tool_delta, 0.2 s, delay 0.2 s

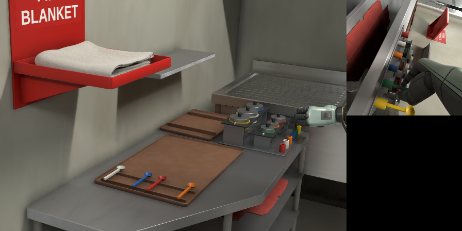R 543 643 2052, -50 34 80, -86 -14 -48, 4, tips 19 40 149, 21 73 150, 8 53 87, -13 48 79. Base. Camera 716, 1 30 95, 100 -5 0

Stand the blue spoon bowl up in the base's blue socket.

R500501487500500500503t500497500i499503500m500500502r500500500 B500500500
